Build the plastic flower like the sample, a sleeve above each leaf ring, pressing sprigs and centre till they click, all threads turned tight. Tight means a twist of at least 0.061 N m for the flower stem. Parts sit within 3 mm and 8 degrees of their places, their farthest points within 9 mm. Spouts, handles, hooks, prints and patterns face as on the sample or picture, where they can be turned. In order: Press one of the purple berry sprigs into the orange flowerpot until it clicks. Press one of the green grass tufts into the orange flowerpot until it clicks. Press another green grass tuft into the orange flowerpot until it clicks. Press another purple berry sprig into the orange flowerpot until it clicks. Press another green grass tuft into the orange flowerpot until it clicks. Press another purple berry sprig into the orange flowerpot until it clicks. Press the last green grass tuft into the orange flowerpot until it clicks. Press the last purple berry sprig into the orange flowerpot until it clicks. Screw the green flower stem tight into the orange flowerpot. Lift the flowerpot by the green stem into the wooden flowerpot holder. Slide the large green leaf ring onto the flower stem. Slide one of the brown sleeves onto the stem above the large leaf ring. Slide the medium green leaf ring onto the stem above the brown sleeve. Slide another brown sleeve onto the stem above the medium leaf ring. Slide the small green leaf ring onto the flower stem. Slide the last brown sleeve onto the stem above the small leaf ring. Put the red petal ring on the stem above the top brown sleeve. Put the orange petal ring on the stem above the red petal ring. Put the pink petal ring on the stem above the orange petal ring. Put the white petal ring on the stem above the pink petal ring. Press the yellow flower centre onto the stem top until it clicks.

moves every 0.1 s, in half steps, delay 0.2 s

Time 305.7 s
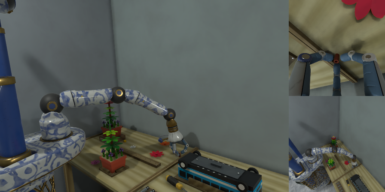C511 R544648541519598492542500591020t500482633i516509632m485509632e460552534

Rt500504500i496498500m504498500
Rt500504500i496498500m504498500
Rt500499500i496498500m500499500
Rt500501498i498499498m502498498
Rt500504496i495497495m506497495
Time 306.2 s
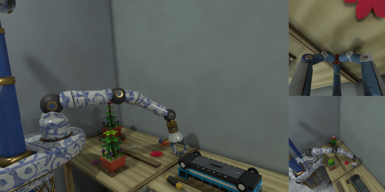C511 R544649541519598492542500591011t500487633i512507633m488507633e460552534

R498492500t500506496i494496494m508496494
R496480499t500504498i495497497m506497497
R483464497500504502500i495497497
R471450495500510502500
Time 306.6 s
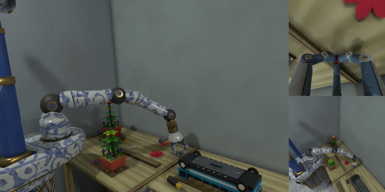C511 R544648541519598492542500591009t500488631i511506632m489506631e460550534

R453440490500516500500t500504498i494497496m506497496e473408531
R441434487500520500500t500505497i493496495e462400534
R430430483500524500500i492496494m507496495
R425428482498526502500t500505497
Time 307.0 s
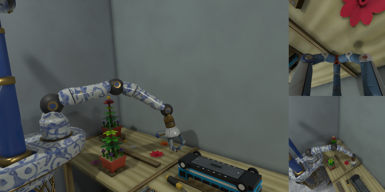C511 R535636539518598491551499586009t500488632i511506632m490506632e455531540

R423428480498526502500
R425430480498528502500
R423430480498528502500
R421432480498528502500
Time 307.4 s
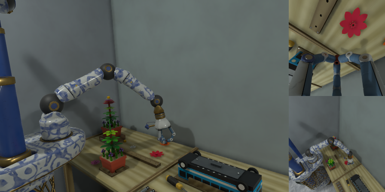C511 R521623535516598488564499577009t500488632i511506632m490506631e444511544

R421432480500528502500
R423434480500528502500
R421434478498528502500
R421434478498528502500
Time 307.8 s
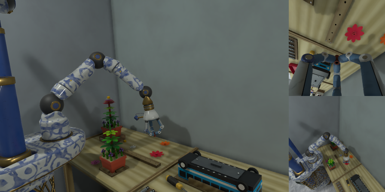C511 R504608531513598485578499562009t500488632i511506632m490506631e430496544

R421434478498530502500
R423436478498530502500e427452491
R421438480498530502500e426456483
R419436481498530502500e421454472
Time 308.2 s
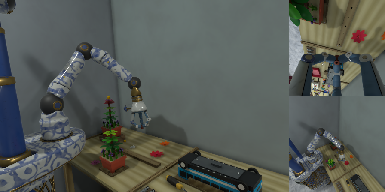C511 R487594526510598483589499545009t500488632i511506632m490506631e414484542

R418438477498528502500e421456458
R418438477498530502500
R421442478498530502500
R423446482501528504500e443460368
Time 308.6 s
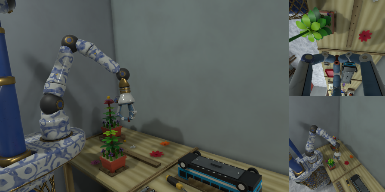C511 R470581521506598481597500526009t500488632i511506632m490506631e397474532

R434462484499524504500e483472304
R448476483499518504500e513496308
R463482485498516502500e508510370
R470488489498514500500e496508436
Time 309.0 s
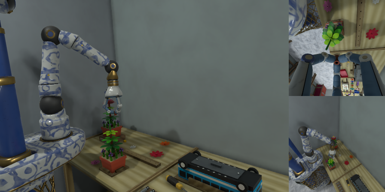C511 R455572517501598481600501508009t500488632i511506632m490506631e391469497

R477500494498508500500
R491506498i492495494
R498506498
hold
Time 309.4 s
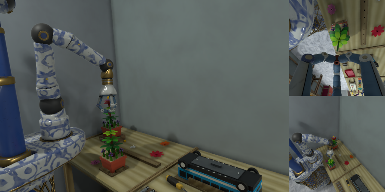C511 R449571515499598480600501501009t500488632i511506632m490506631e390470488

hold
R502500500
hold
hold
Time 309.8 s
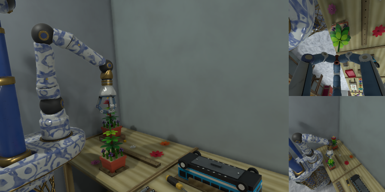C511 R449571515499598480600501501009t500488632i511506632m490506631e391470488

hold
hold
R500508498516502497500
R500518498528502495500
R501520496522500496500
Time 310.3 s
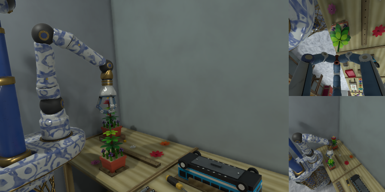C511 R449572515500599484600500500009t500488632i511506632m490506631e390470485

R500520500
R501518504
R500512500
R500510498
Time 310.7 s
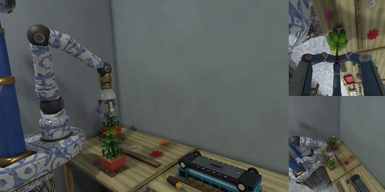C511 R449577515501600493600499500009t500488632i511506632m490506631e390471481

R500508500
hold
R500502500
hold
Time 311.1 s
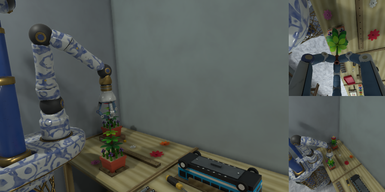C511 R449578515501600493600499500009t500488632i511506632m490506631e391471482

Ri492494494m506496497
R500502500
R500514500e509500504
R500530500
R500544500
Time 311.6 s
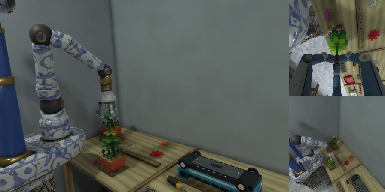C511 R449579515501600493600499500009t500488632i511505632m490506632e392471483

R502548500
R500546500
R500540500t500504498i494496495m505497497
R500530500t500501499i498499498m502499499
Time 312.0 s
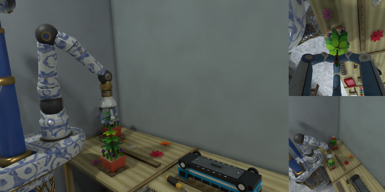C511 R449588515501600493600499500009t500488632i511505632m490506632e398471489

R500518502t500499500i501500500m499500500
Rt500499500i501501500m499501500
R500502500t500498500i501501500m498501500
Rt500498500i502501500m498501500
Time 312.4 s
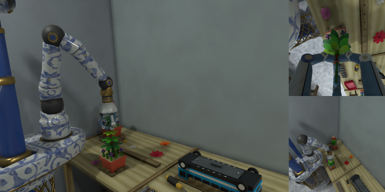C511 R449594515501600493600499500011t500486632i513506632m488506632e402472487

Rt500495500i504503500m495503500
hold
hold
R500498500t500500501i500501500m499500500
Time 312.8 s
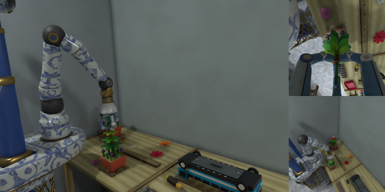C511 R449594515501600493600499500018t500483632i515508632m486508632e402472487

R500492500t500501500
R500486500
R500474500502500500500
R500462500
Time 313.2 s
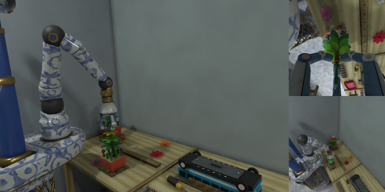C511 R449593515501600493600499500021t500482633i516509632m483509632e401471488

R500452500502500502500
R500448500505500503500
R500446498507500503500
R500448498506500501500
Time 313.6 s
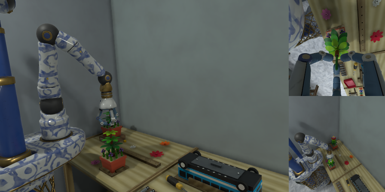C511 R449584515501600495600499500021t500482632i516509632m484509632e392470488

R500458500504500501500
R500470500504500501500
hold
R500496498
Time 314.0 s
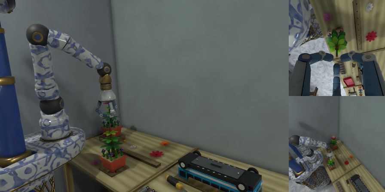C511 R449575515500600499600500500021t500482632i516509632m484509632e388472479

hold
hold
Re496496511
Re488490535
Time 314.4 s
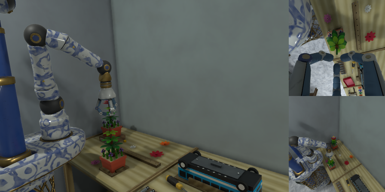C511 R449574515500600500600500500021t500482632i516509632m484509632e388472478

Re483486552
Re483486552
Re486490545
Re489492539
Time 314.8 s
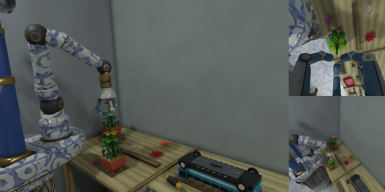C511 R449574515500600500600500500021t500482632i516509632m484509632e385469487

Re492494534
Re493496528
hold
hold
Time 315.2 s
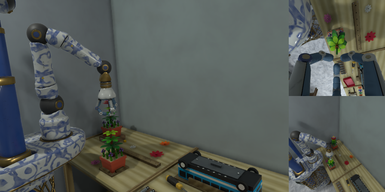C511 R449574515500600500600500500021t500482632i516509632m484509632e383468495

hold
R505498503
R514498508t500502499i497498499m503499499
R527512515t500501500i499499500m502500500
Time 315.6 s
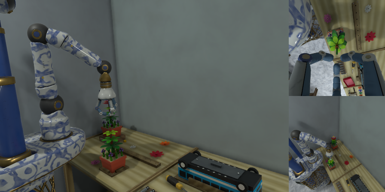C511 R449573515500600500600500500021t500482632i516509632m484509632e383468495

R541530523t500502499i498499499m503499499
R555546530t500500501i500500501m500500501
R563556533
R567564534500500498500
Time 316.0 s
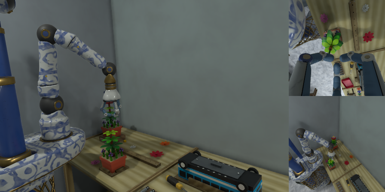C511 R457579520499600500600501500017t500484632i514508632m486508632e393469510

R570568536
R570570538
R568572538
R568572536
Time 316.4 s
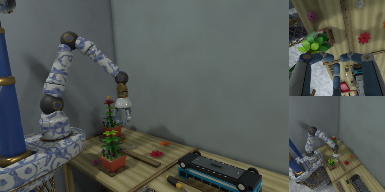C511 R471593528499600499600501500018t500483633i514508633m485508632e411477530

R568572536
R566572536
R566574536
R566574536
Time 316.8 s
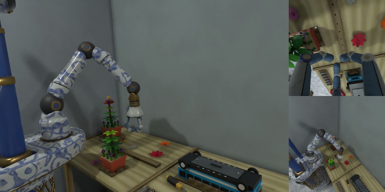C511 R486609536499600499600501500018t500483633i514508633m485508632e427491539

R566576536
R564576535
R562576535
R555570530
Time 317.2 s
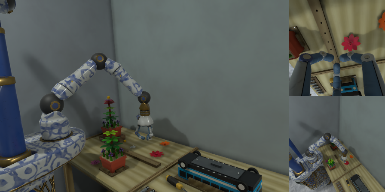C511 R499625543499600499600501500018t500483633i514508633m485508632e440507545

R546564526
R532550518
R519536513
R509522506
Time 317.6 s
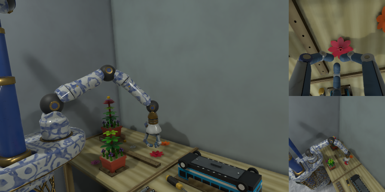C511 R509639549499600499600501500018t500483633i514508633m485508632e448523547

R502510502
hold
hold
hold
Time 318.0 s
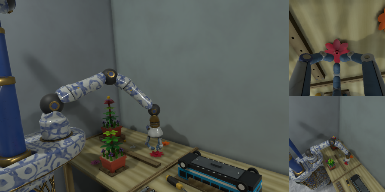C511 R510642550500600500600500500018t500483633i514508633m485508632e449526547

hold
R500512500500498500500
R502526500
R502536500
R500534500
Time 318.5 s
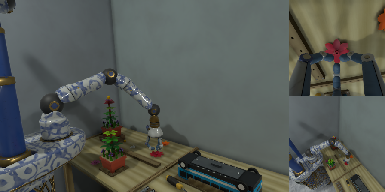C511 R510644550500600500600500501018t500483633i514508633m485508632e450528546

R498526500
R500514500t500503500i498499500m502499500
R500508500t500505500i496497500m504498500
R500504500t500505500
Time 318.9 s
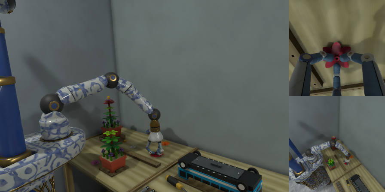C511 R510650550500600500600500501018t500483633i514508633m485508633e452532546

Rt500505500i496497500m504497500
Rt500501499i497498498m503498498
Rt500505495i492495493m508495493
Rt500509493i487492489m513492489
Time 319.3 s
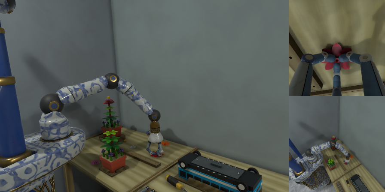C511 R510651550500600500600500501011t500487633i512507633m488507633e452532546

Rt500510492i487492489m513493489
Rt500509494i487493490m513493490
R500494500
R500486500
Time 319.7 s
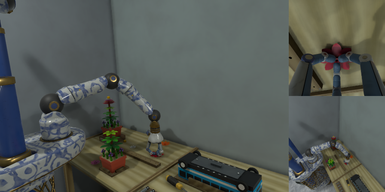C511 R510651550500600500600500501010t500488632i511506632m489506632e452532546

R496468499
R489450498500498502500
R479432496
R466422494500496500500
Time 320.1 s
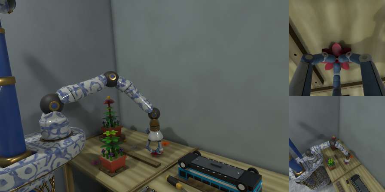C511 R509644549499600500600501501010t500488632i511506632m489506632e450526546

R454414492500496500500
R445412490500496500500
R442414486500496502500
R440416485498494502500e440422493
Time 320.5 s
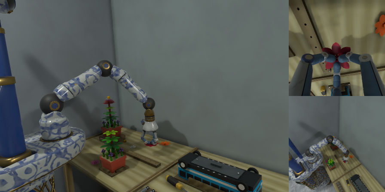C511 R500627548500600501600500504009t500487632i511506632m489507632e441509545

R438418483498494502500e435426490
R435420482498494502500
R435420478498494502500
R434420476500494502500
